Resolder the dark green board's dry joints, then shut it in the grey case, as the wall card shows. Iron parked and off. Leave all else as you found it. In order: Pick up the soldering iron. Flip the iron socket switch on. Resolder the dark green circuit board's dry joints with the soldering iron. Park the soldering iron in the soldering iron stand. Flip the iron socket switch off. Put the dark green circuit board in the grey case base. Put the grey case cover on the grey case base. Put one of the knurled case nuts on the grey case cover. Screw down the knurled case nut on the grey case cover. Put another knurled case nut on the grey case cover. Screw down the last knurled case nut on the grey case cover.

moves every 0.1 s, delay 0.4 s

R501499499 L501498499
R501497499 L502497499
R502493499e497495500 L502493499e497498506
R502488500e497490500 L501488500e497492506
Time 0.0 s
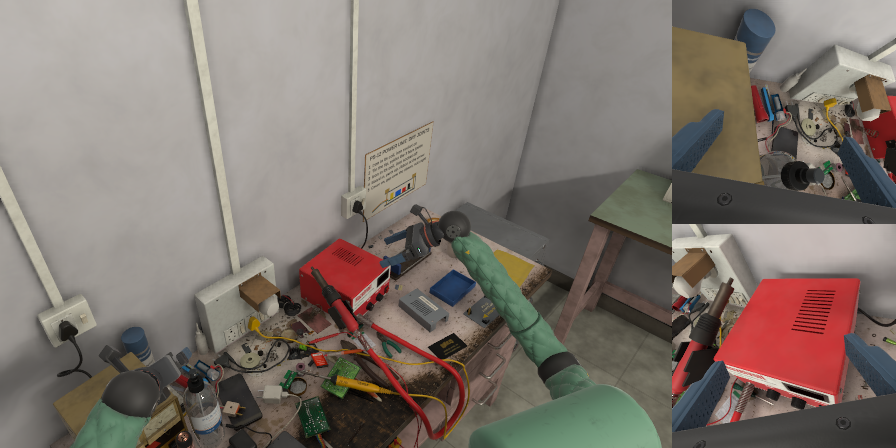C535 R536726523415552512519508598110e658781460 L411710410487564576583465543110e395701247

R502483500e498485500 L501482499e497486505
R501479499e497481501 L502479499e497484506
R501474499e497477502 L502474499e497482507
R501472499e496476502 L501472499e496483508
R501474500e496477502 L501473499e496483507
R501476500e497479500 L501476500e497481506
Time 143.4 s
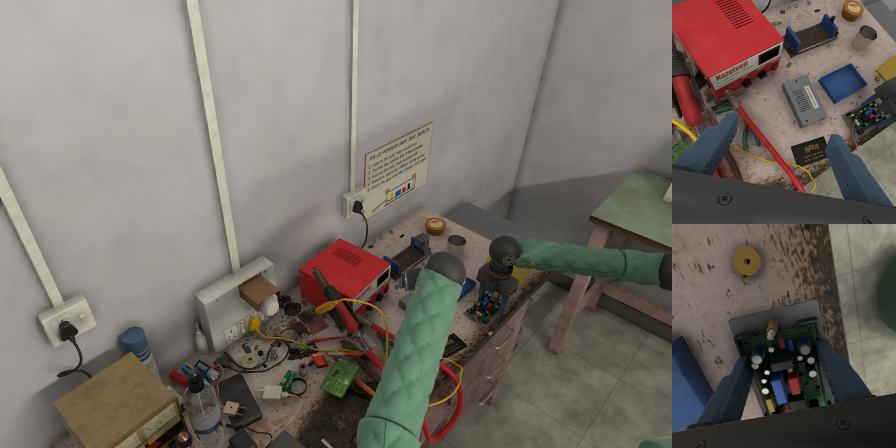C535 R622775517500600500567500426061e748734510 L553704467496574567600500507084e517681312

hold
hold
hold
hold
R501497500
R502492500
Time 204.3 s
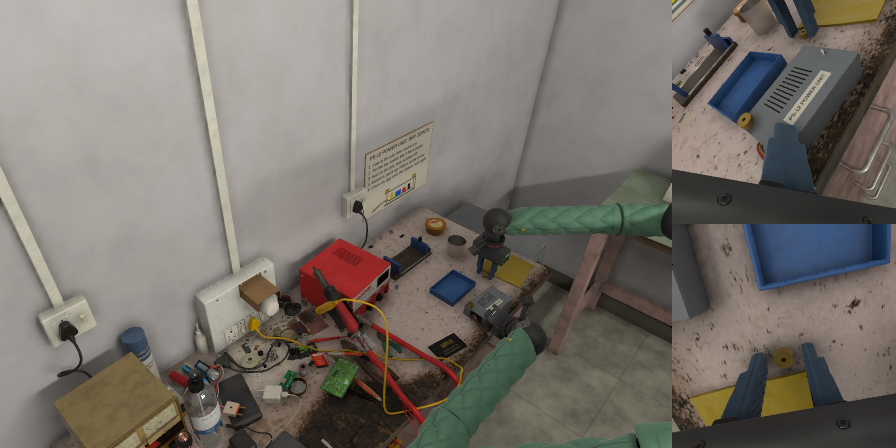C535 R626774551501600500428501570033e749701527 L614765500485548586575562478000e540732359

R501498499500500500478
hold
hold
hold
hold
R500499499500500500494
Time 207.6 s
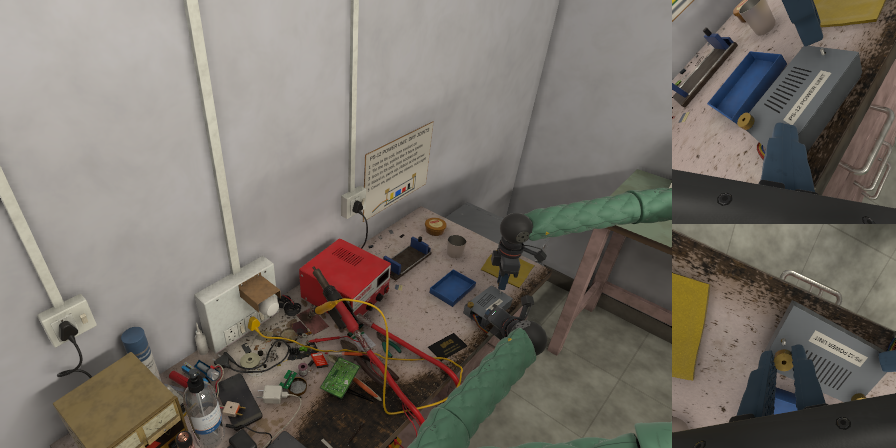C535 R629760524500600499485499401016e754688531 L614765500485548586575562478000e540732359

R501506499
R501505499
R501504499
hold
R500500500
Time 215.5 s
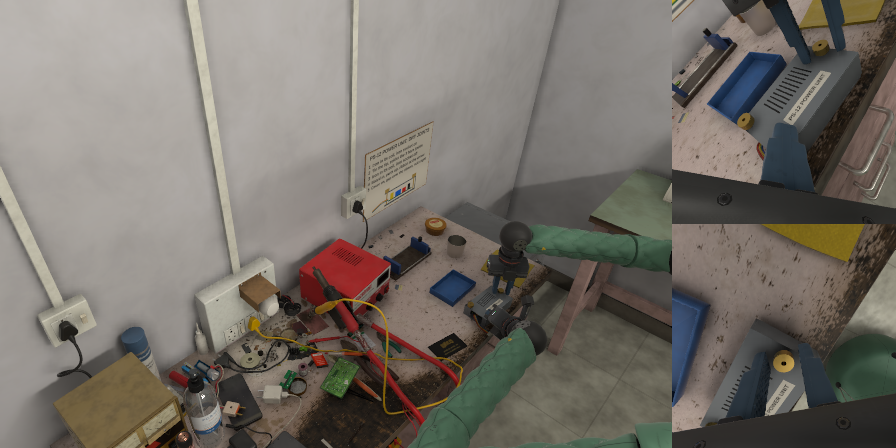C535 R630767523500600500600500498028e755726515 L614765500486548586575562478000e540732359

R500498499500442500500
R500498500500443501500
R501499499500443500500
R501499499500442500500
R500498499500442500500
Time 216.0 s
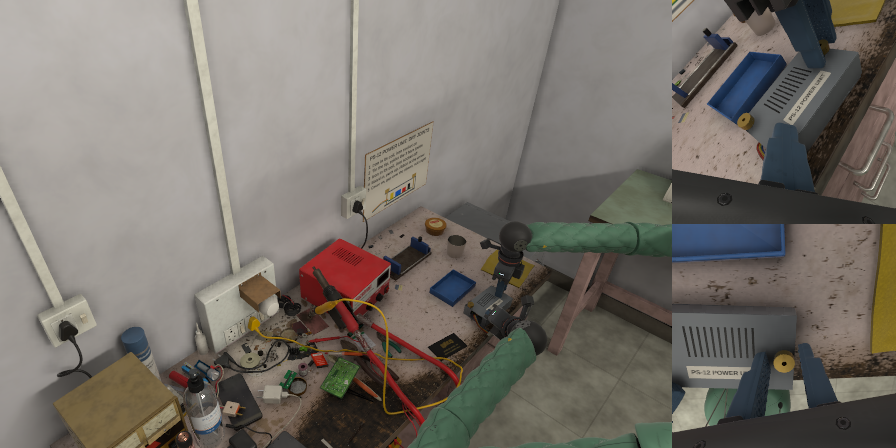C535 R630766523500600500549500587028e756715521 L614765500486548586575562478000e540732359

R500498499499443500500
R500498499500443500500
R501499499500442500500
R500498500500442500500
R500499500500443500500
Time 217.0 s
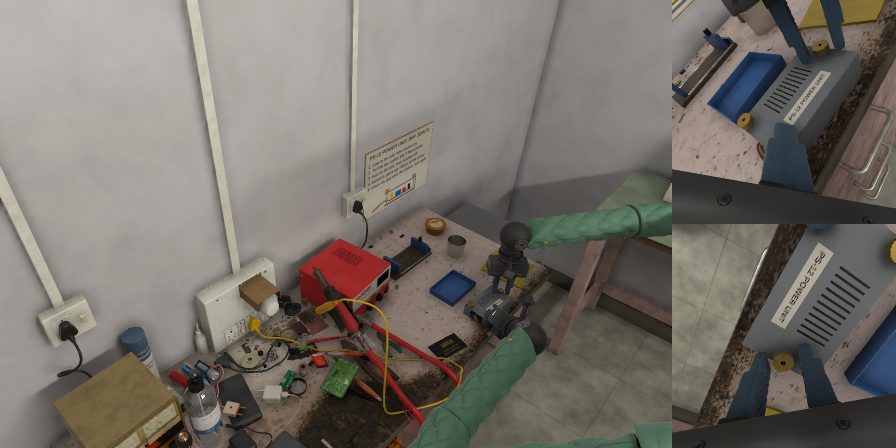C535 R630766523500600500400500500028e755699527 L614765500486548586575562478000e540732359

R500499499500445500500
R500499500500461500500
R501498500500484500500
hold
R500499499
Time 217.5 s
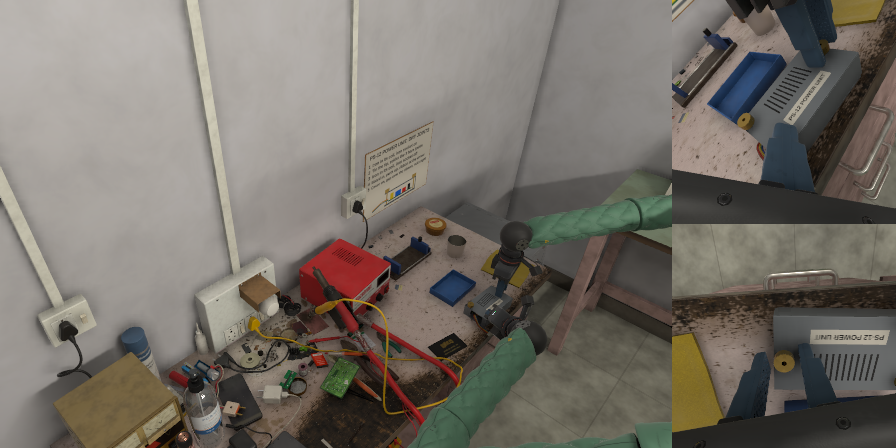C535 R630766523500600500450500413028e755693529 L614765500486548586575562478000e540732359

R500499499500500500500
hold
R500499499500500500485
hold
R500499498
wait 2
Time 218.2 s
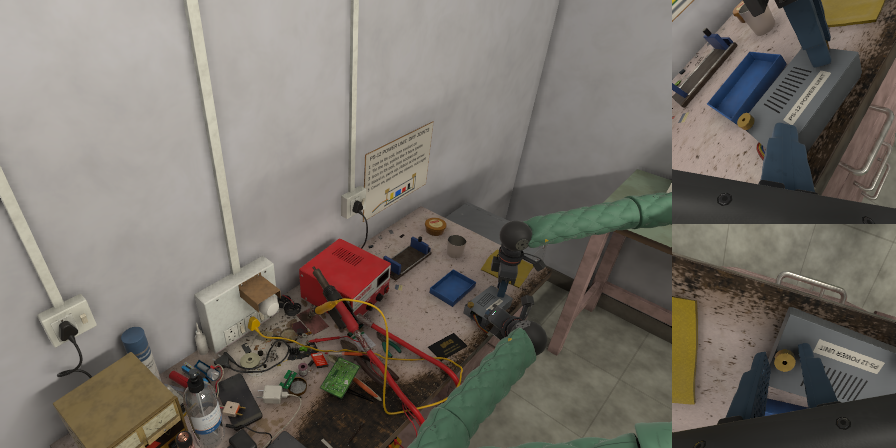C535 R630766523500600500473500404028e755691530 L614765500486548586575562478000e540732359

hold
R500499499500508500500
R500499499500529500500
R500499499500547500500
R500499499500555500500
R500499499500557500500
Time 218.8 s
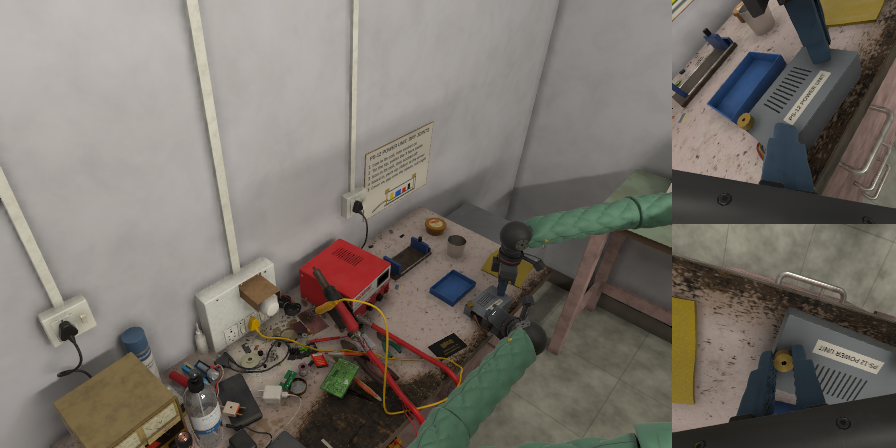C535 R630766523500600500472500404016e754691530 L614765500486548586575562478000e540732359

R500499499500557500500
R500499499500557500500
R500499499500556500500
R500499499500558500500
R500499499500559500500
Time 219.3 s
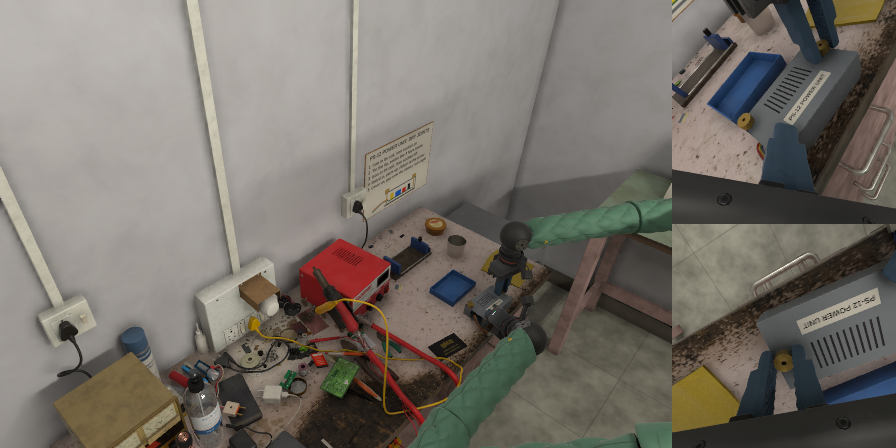C535 R630766523500600500408500460016e755695529 L614765500486548586575562478000e540732359

R500499499500559500500
R500499499500559500500
R500499499500559500500
R500499499500560500500
R500499499500559500500
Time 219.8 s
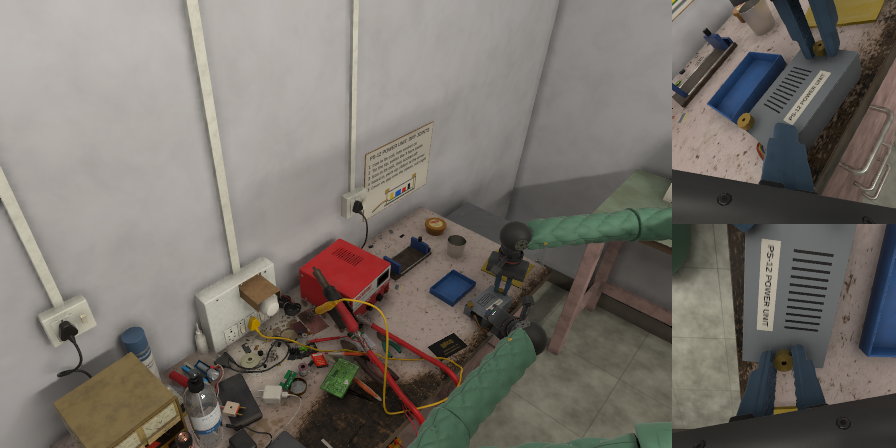C535 R630766523500600500420500559016e756702526 L614765500486548586575562478000e540732359

R500499499500559500500
R500499499500559500500
R500499499500558500500
R500499499500559500500
R500499499500558500500
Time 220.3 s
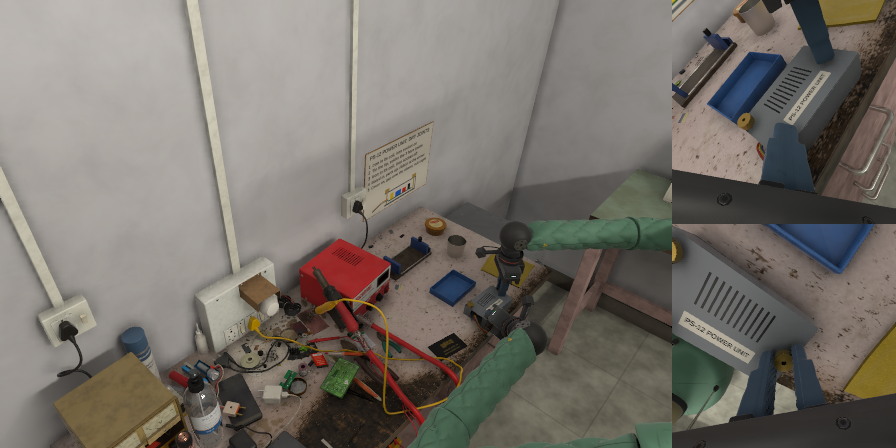C535 R630766523500600500514500599016e756711523 L614765500486548586575562478000e540732359

R500499499500560500500
R500499499500560500500
R500499499500559500500
R500499499500559500500
R500499499500559500500
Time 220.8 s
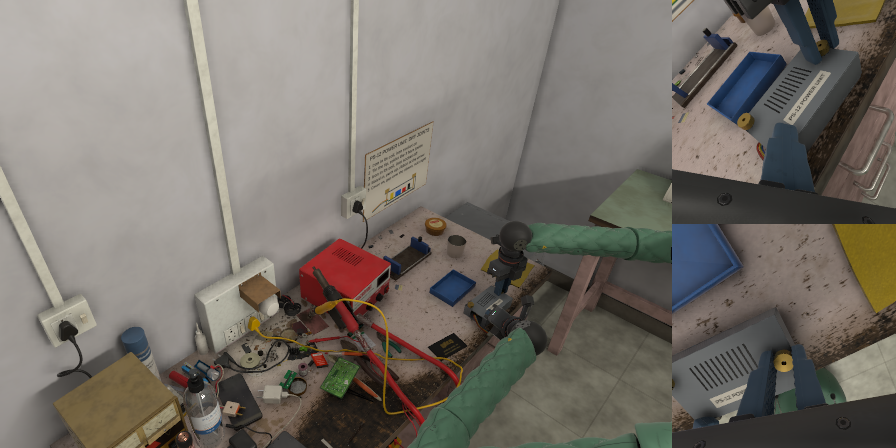C535 R630766523500600500593500536016e756720519 L614765500486548586575562478000e540732359

R500499499500559500500
R500499499500559500500
R500499499500559500500
R500499499500542500500
R500499499499517500500
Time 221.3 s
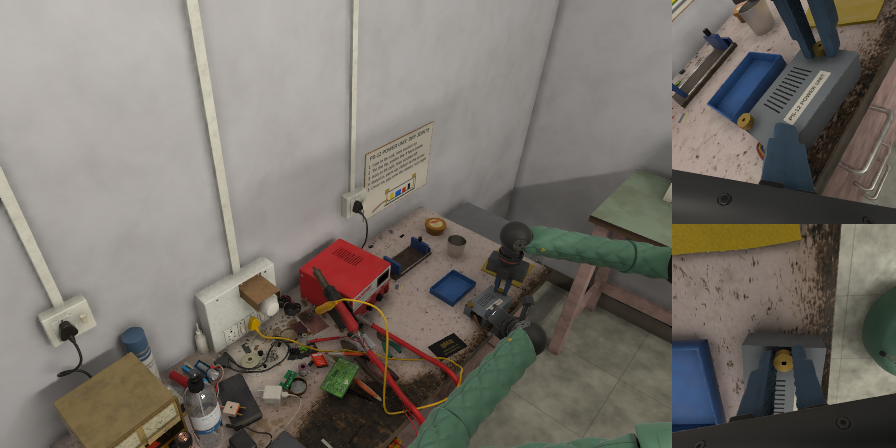C535 R630766523500600500576500435016e754731512 L614765500486548586575562478000e540732359

hold
hold
R500499499500500500511
hold
hold
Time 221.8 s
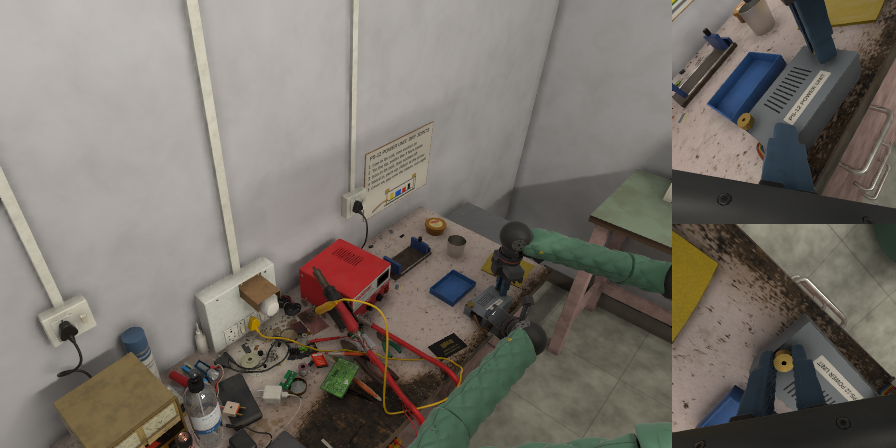C535 R630766523500600500517500401016e751741505 L614765500486548586575562478000e540732359

hold
R500498499500490500500
R500498499500467500500
R501498500500448501500
R501498500500440501500
R501499500500440500500
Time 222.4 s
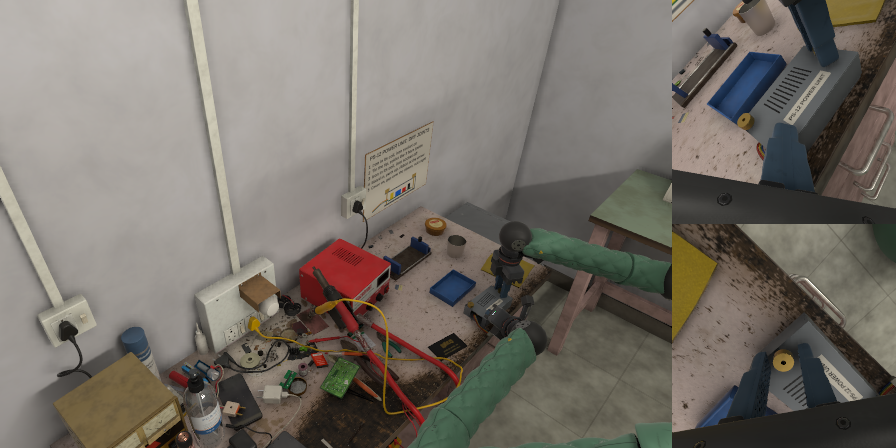C535 R630767523500600500518500402027e751740506 L614765500486548586575562478000e540732359

R500498499500440500500
R500498500500440500500
R501498499500441501500
R500499499500442501500
R501499499500441500500
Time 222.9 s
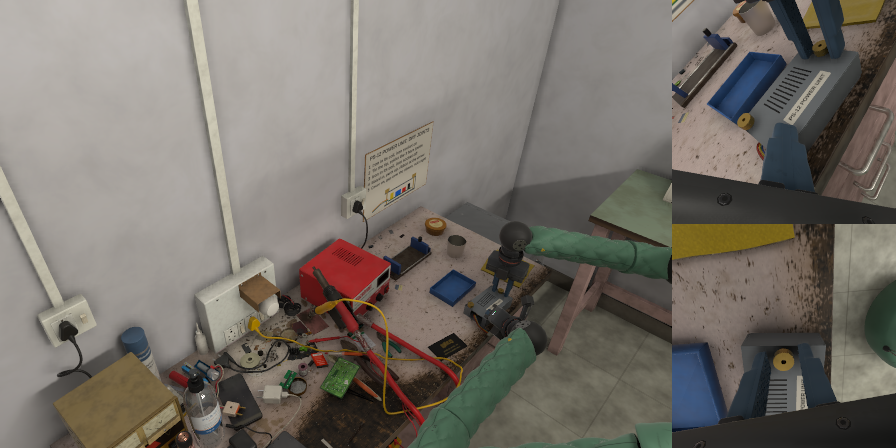C535 R630767523500600500591500458027e754728514 L614765500486548586575562478000e540732359

R500498500500441500500
R500498499500442500500
R501498499500442500500
R501498499500442500500
R500498500500440501500
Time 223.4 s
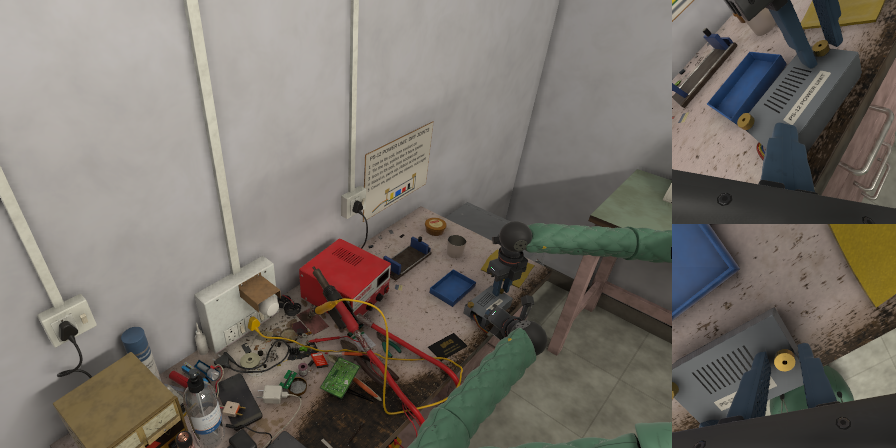C535 R630766523500600500580500560027e756717520 L614765500486548586575562478000e540732359

R500499499500442501500
R500498499500442500500
R500499500500441500500
R500498500500441500500
R501498499500442500500
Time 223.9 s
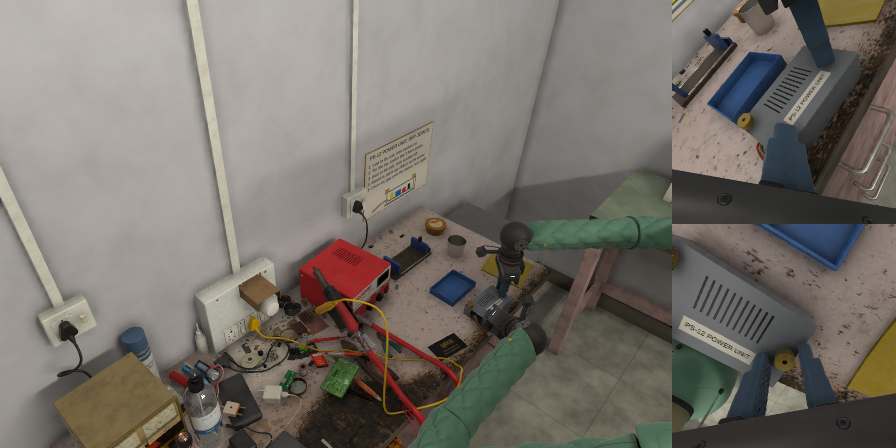C535 R630766523500600500487500599027e756707524 L614765500486548586575562478000e540732359

R501498499500441500500
R500499500500442500500
R500499500500442500500
R500499499500442500500
R500498499500442500500
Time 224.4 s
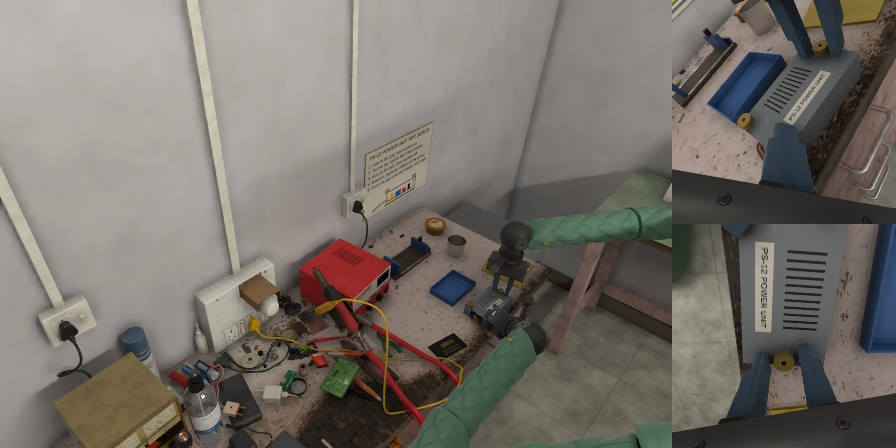C535 R630766523500600500411500545027e756701527 L614765500486548586575562478000e540732359

R501498499500444500500
R500498500500445500500
R500499499500447500500
R500498499500467500500
R501499499500488500500
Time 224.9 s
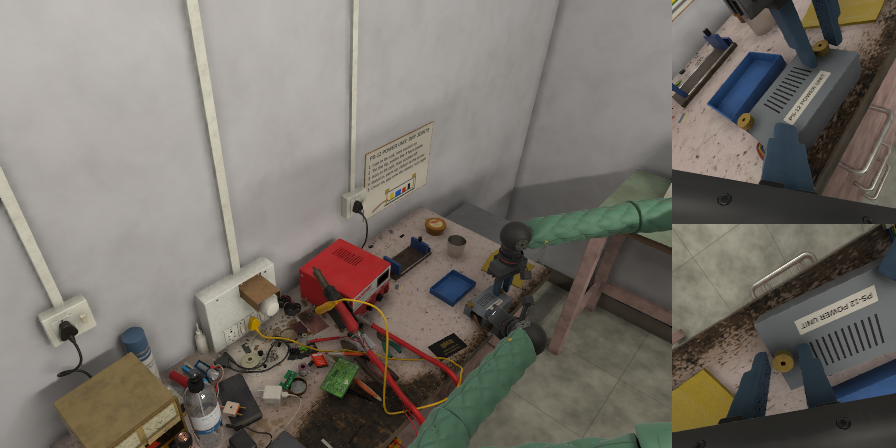C535 R630766523500600500417500445027e755694529 L614765500486548586575562478000e540732359

hold
hold
R500498499501500500486
hold
R500499499500500500500
